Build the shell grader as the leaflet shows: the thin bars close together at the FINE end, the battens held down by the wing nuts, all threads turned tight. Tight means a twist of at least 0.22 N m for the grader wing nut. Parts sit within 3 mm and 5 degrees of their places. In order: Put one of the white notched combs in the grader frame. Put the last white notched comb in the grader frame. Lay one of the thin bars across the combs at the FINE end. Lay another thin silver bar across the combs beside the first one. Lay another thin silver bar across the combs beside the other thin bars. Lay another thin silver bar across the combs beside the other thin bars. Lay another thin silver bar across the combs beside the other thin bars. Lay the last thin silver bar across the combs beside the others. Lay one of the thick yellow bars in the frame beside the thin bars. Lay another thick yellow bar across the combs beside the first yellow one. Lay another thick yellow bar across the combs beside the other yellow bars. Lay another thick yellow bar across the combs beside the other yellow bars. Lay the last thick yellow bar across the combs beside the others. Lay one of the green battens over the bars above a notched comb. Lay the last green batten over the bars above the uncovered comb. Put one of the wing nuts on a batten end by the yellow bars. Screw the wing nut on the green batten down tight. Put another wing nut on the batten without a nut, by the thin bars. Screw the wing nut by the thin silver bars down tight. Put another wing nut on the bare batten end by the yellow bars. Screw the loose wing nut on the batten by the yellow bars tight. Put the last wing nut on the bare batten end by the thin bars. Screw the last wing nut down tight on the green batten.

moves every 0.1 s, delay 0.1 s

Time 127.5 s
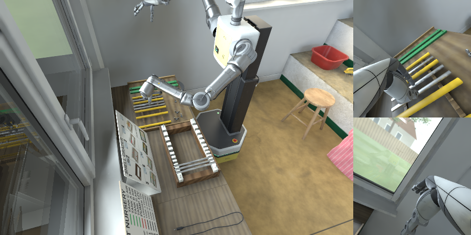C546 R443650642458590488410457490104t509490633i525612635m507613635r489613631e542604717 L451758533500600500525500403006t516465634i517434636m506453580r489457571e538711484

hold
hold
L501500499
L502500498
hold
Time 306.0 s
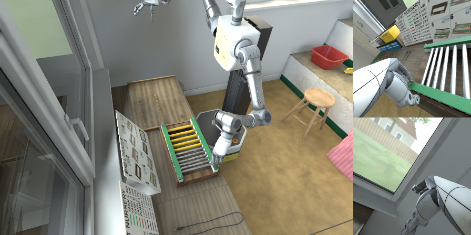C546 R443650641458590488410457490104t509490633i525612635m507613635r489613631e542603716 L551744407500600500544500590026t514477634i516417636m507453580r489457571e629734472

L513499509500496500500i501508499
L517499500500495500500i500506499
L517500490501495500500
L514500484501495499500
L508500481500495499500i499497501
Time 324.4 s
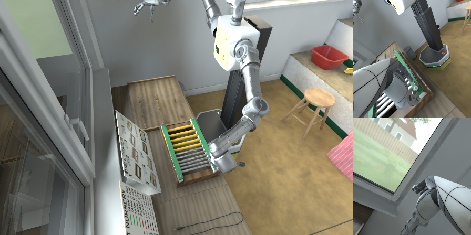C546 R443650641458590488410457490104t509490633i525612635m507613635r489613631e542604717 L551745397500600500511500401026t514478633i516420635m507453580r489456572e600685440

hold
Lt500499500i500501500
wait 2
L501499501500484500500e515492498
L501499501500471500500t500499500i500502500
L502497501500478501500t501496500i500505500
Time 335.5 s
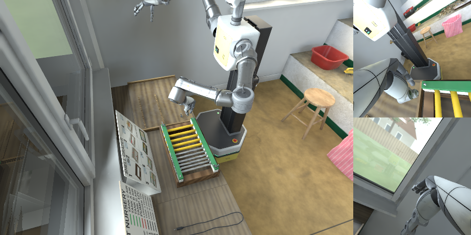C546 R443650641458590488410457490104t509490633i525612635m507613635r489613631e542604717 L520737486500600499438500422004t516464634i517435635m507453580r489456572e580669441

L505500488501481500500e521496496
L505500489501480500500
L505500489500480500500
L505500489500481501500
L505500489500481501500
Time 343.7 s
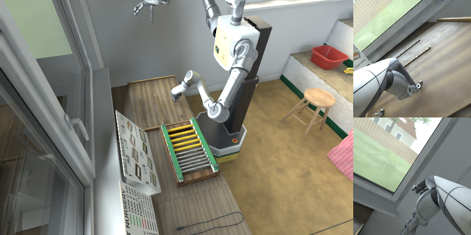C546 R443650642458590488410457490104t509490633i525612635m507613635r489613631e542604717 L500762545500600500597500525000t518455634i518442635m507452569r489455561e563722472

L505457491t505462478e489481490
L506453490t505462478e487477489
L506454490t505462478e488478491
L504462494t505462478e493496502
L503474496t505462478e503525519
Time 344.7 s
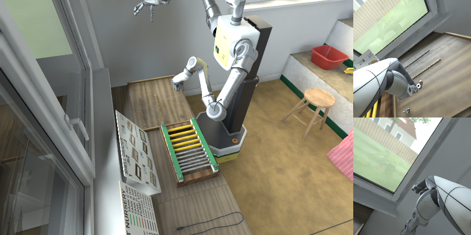C546 R443650642458590488410457490104t509490633i525612635m507613635r489613631e542604717 L503734539500600500597500525000t518455634i518442635m507452568r489454560e560723474

Lt505462478
Lt505462478
Lt504462478 B498506500
Lt504462478 B496515500
Lt504462478 B493527500
Lt504462478 B490537500
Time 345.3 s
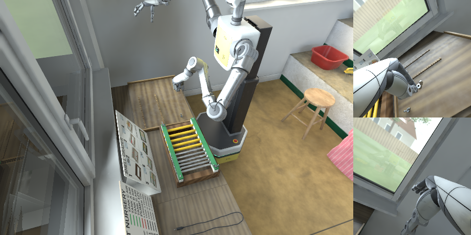C546 R444650639459590488410457490104t509490633i525612635m507613635r489613631e545603711 L504734537500600499597500525000t518455634i518442635m507452568r489454560e564723468

L503499496t504462478 B487546500
Lt504462478 B485553500
Lt504462478 B484559500
Lt504462478 B483563499
Lt504462478i509539474 B482565499
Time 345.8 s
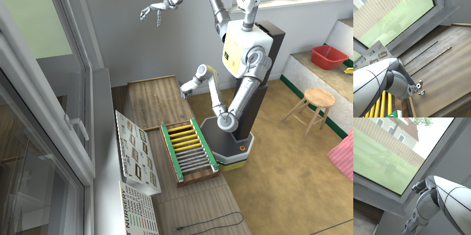C546 R460650614458590488410457490104t509490633i525612635m507613635r489613631e561603686 L519733512500600500597500525000t518455634i518442635m507452568r489454560e579723443

Lt504462478 B482565500
Lt504462478 B483563500
Lt504462478 B484559500
Lt504462478 B485552500
Lt504462478 B488544500
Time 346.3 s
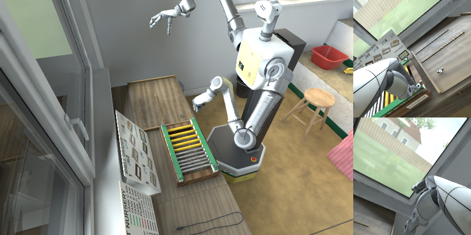C546 R478649584458590489410457490104t509490633i525612635m507613635r489613631e578603657 L537734482500600500597500525000t518455634i518443635m507452568r489454560e596723415

Lt504462478 B490535500
Lt504462478 B493524500
Lt504462478 B496513500
Lt504462478
Lt504462478
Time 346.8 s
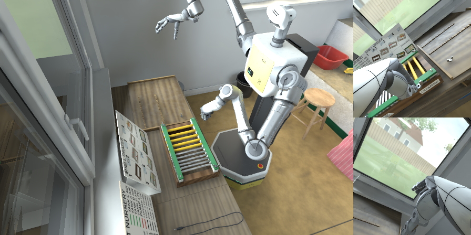C546 R485649572458590489410457490104t509490633i525612635m507613635r489613631e584603647 L545734469500600500597500525000t518455634i518443635m507452568r489454560e602723405

Lt504462478
Lt504462478
Lt504462478
Lt504462478
Lt504462478
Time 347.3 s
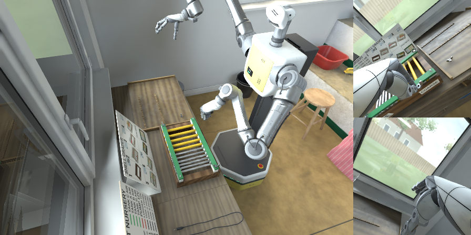C546 R485650573458590488410457490104t509490633i525612635m507613635r489613631e584604648 L544733470500600500597500525000t518455634i518443635m507452568r489454560e602723405

Lt504462479
Lt504462479
Lt504462479
Lt504462478
L500499500500502500500t504462478
L498499501500505501500t504462478
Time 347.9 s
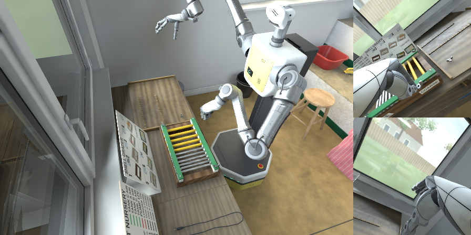C546 R485650573458590488410457490104t509490633i525612635m507613635r489613631e584604648 L544733470500600500597500525000t518455634i518443635m507452568r489454560e602723405

L495499503500509501500t504462479
L492499504501513502500t504462479
L490499505501516502500t504462479
L490499506501517503500t504462479
L489499506501518503500t504462479
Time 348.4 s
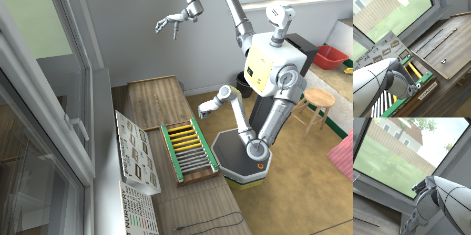C546 R485650573458590488410457490104t509490633i525612635m507613635r489613631e584604648 L540733473498600500600502503000t518455634i518443635m507452568r489454560e603719400

L489499506501518503500t504462479
L489499506501518503500t503462479
L489499506501519503500t503462479
L489499506501519502500t503462479
L488499506501518502500t503462479
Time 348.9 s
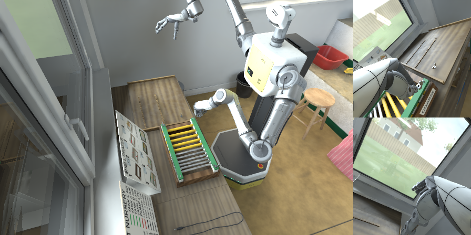C546 R485650573458590488410457490104t509490633i525612635m507613635r489613631e584604648 L533734477494600502595506470000t518455634i518443635m507452568r489454560e603713395

L488499506502518503500t503462479
L489500505502517503500t503462479e498487492
L490506505501513502500t503462479i509539474e497492496
L491513505501508501500t503462479
L493514504501504501500t503462479
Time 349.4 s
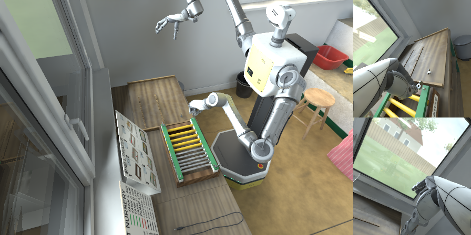C546 R485650573458590488410457490104t509490633i525612635m507613635r489613631e584604648 L527736480492600505583509445000t518455634i518443635m507452568r489454560e601709394

L496512502t503462479
L499506501t503462479
Lt503462479
Lt503462479
Lt503462479
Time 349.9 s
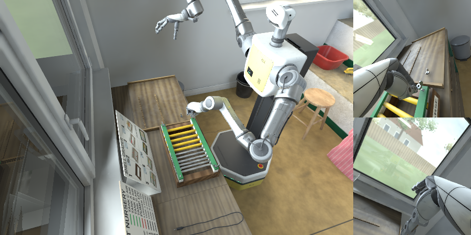C546 R485650573458590488410457490104t509490633i525612635m507613635r489613631e584604648 L525740482492599506582510443000t518455634i518443635m507452568r489454560e602711395

L501500500t503462479
L502501500499500502500t503462479i509540474
L503503500498500503500t503462479
L503503500t503462479
L502503499t503462479
L501503499t503463479
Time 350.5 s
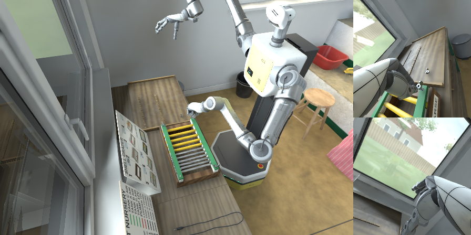C546 R485650573458590488410457490104t509490633i525612635m507613635r489613631e584604648 L525741482489599504581511443000t518455634i518443635m507452568r489454560e603712395

L501502500t503463479
L501501500t503463479
L502500499t503462479
L503500499t503463479
Lt503463479
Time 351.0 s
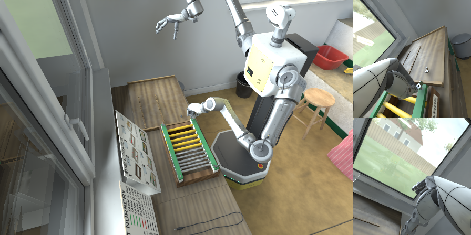C546 R485650573458590488410457490104t509490633i525612635m507613635r489613631e584604648 L526742481489599504581511443000t518455634i518443635m507452568r489454560e603713395

L501501500t503463479
L500501500t503463479i509540473
L501501500t503463479
L501501500t503463479
Lt503463479
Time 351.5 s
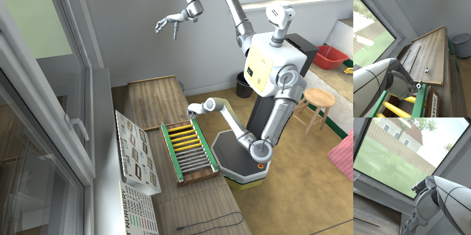C546 R485650573458590488410457490104t509490633i525612635m507613635r489613631e584604648 L526743481489599504581511443000t518455634i518443635m507452568r489454560e603713395

Lt503463479
Lt503463479
Lt503463479
Lt503463479
L501500500t503463479
L501501500501500500500t503463479
L501502500t503463479
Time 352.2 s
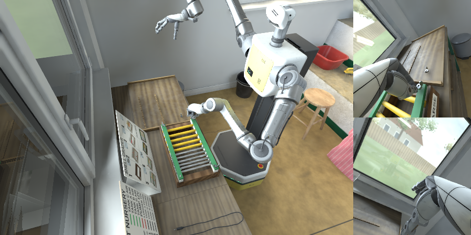C546 R485650573458590488410457490104t509490633i525612635m507613635r489613631e584604648 L525743481489599504581511443000t518455634i518443635m507452568r489454560e604714396

L501502500t501471486i506532482
L502501500t500490496i502512495
Lt500500499i500499500
Lt500501500
Li500500499
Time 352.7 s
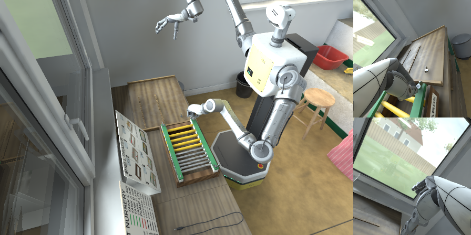C546 R485650573458590488410457490104t509490633i525612635m507613635r489613631e584604648 L526744481489599505581512443000t517458634i518440636m507452568r489454560e604714395

Lt500501500i500500499
Lt500502500i500498500
Lt499507500i499494500m500501503r500501503
Li499493500m500500505r500501506
Li499496500m500503505r500501506
L501499501t500502500m500501506r500501506
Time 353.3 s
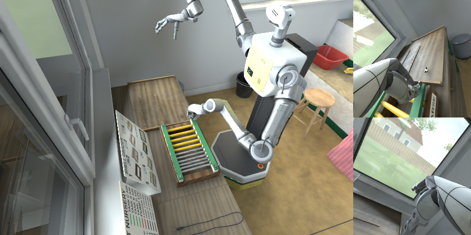C546 R485650573458590488410457490104t509490633i525612635m507613635r489613631e584604648 L526744482489599505581512443005t516464634i517434635m507453573r489455566e604714396

L505500506499499497500t500503500i500498500m500499504r500501505
L511500512497497494500m500499504
L518498512497495493500t499504500i499496500
L523498507497495493500m500500502
L523499499498496496500t499505500i499496500m500500502r500500501
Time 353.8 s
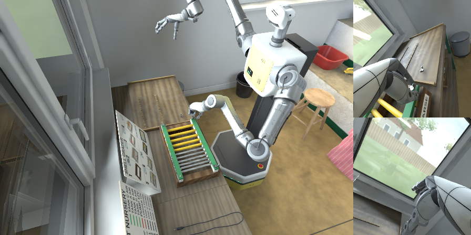C546 R485650573458590488410457490104t509490633i525612635m507613635r489613631e584604648 L533744485498600501585502448012t515469634i516428636m507453578r489456571e601715399

L521499492499496498500t499503500
L514499486500496499500t499505500i501499499
L505499483500495500500t500502500i501501499
L495500482500495500500t499505500i500496500
L488500485500495500500t500503500i500497500
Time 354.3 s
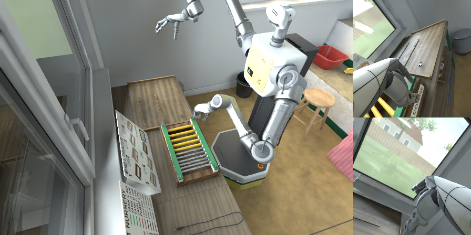C546 R485650573458590488410457490104t509490633i525612635m507613635r489613631e584604648 L537744479500600500589500455019t515474634i517424635m507453580r489456571e606715395

L483500491499495500500t499503500i499496500
L483500498499495500500i499496500
L486500506500495500500i498493501
L492500513500495500500
L501500518500496500500i499493501
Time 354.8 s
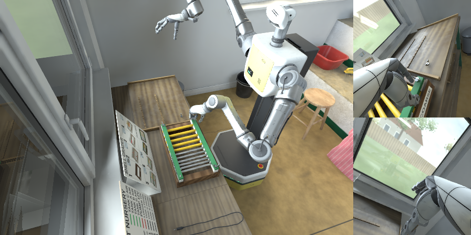C546 R485650572458590488410457490104t509490633i525612635m507613635r489613631e584603647 L530744479500600500593500463023t514477634i516422635m507453580r489456571e602716399

L510499520500496500500
L516499518500496501500
L520499513500496501500
L520499505500496500500i501504500
L517500497500496499500i502507500
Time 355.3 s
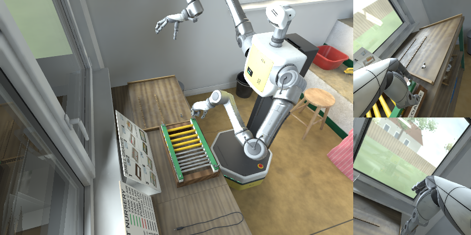C546 R485650573458590488410457490104t509490633i525612635m507613635r489613631e584604648 L537744486500600500596500471028t514477634i515413636m507453580r489456571e602722404

L510500489500496500500i501509500e508498493
L503500484500495500500i501509499
L495500483500495500500i500509499
L488500484500495500500
L483499489500495500500
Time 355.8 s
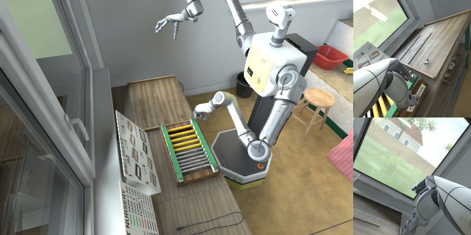C546 R485650573458590488410457490104t509490633i525612635m507613635r489613631e584604648 L537744480500600500598500479021t514477634i517427635m507453580r489456571e605721401

L483500496500495500500
L486500506500495500500i499495500
L491500513499495500500i499493501
L500499519499496500500i499492501
L508499522500496500500i499492501
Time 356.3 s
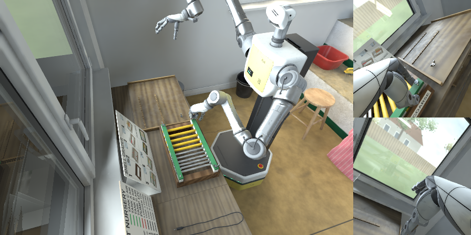C546 R485650572458590488410457490104t509490633i525612635m507613635r489613631e584604647 L531745482500600499599500487021t514477634i516426635m507453580r489456571e600722405

L514499520501496500500i500494501
L518500515500496500500
L519500506500496500500i502504500
L517500497500496500500i502507499
L511500489500496500500i501508499
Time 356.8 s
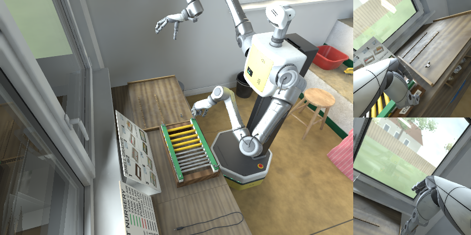C546 R485650573458590488410457490104t509490633i525612635m507613635r489613631e585604648 L538745488500600500600500496027t514477634i516415636m507453580r489456571e599728412

L504500483500496500500i500508499m500500501e507496490
L496499481500495500500i500507499
L489499483500495500500i500505499
L485500488500495500500i499501500
L484500495500495500500i498497501
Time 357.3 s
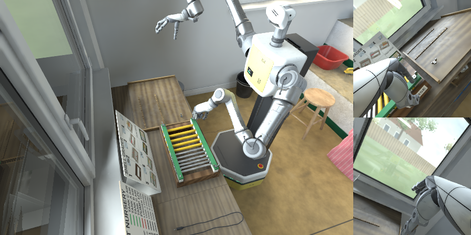C546 R485650573458590488410457490104t509490633i525612635m507613635r489613631e584604647 L535745480500600500600500504020t514477634i518428634m507453580r489456571e601726409

L486500505500495500500i498494501
L490500513500495500500i499493501
L498500520499495500500i499492501
L505499523500496500500i500493501
L511499521500496500500i500496501
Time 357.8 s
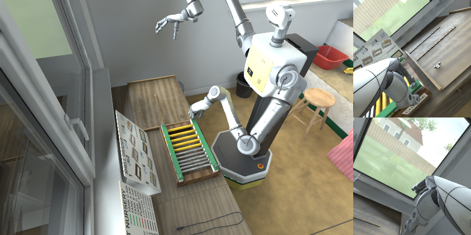C546 R485650572458590488410457490104t509490633i525612635m507613635r489613631e584604647 L531745485500600499599500512024t514477634i515420635m507453581r489456571e596728416

L516499516500496500500
L518499507500496500500i502505500e502505506
L516500497500496500500i502507500
L511500488500496500500i502509499
L505500482500496500500i501509499
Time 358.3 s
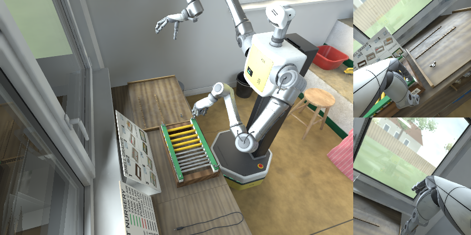C546 R485650573458590488410457490104t509490633i525612635m507613635r489613631e584603648 L538745488500600500598500521026t514477634i517418636m507453581r489456571e597732421

L498500481500495500500i500507499
L492499482500495500500
L487499487500495500500i498500500
L484500495500495500500i498496500
L486500505500495500500i498494501
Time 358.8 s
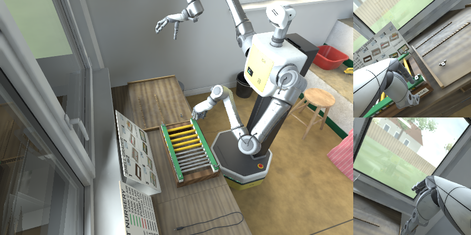C546 R485650573458590488410457490104t509490633i525612635m507613635r489613631e584603647 L534745482500600500596500529020t514477634i517429634m507453581r489456571e598731419

L490500514500495500500i498492501
L496500520500496500500i499492501e485501520
L502499523500496500500i500493501e485500519
L508500523500496500500e479486505
L513499518500496500500e468462484
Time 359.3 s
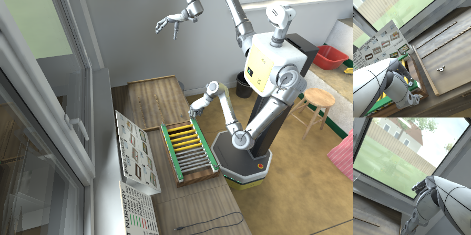C546 R485650572458590488410457490104t509490633i525612635m507613635r489613631e584603647 L532745490500600500593500537027t514477634i514414636m507453581r489456571e592731426

L515499505500496500500i501506499e471455475
L515499494501496500500i501507499e482464477
L512499486501496499500i501508499e495479481
L507498483500496499500t500499500i500504499e502489485
L503495488500497499500t501496500i500504500e499488489
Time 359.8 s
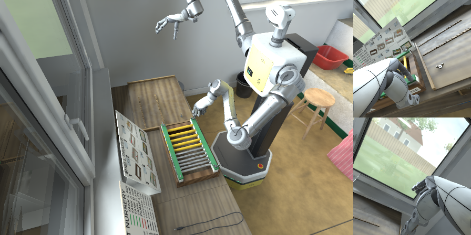C546 R485650573458590488410457490104t509490633i525612635m507613635r489613631e585604648 L538745489500600500590500544023t514477634i517422635m507453581r489456571e581714416

L500492494t501493500i499504500e492482492
L494490495t502490501i499506501e488476492
L487490494t501491500i499508500e487472492
L482493494t500497499i500503499e487471492
L481495494t501484495i502516495m500500497r500500498e489472493
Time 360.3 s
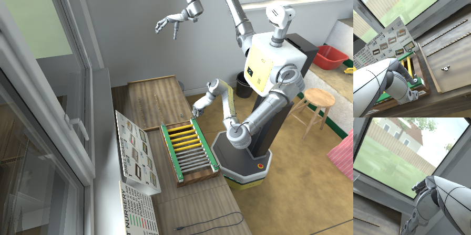C546 R485650573458590488410457490104t509490633i525612635m507613635r489613631e584603647 L533741486500600499589500546007t516466634i517433635m507453581r489456571e576702412

L484497495t503470488i505528488r500500497e493481495
L489497496t505463482i507534482m500500496r500500497
L496498497t498511503i498489504m499500502r500500502
Lt498511503i498488504
L501499499t499507502i499492503m500500501r500500501
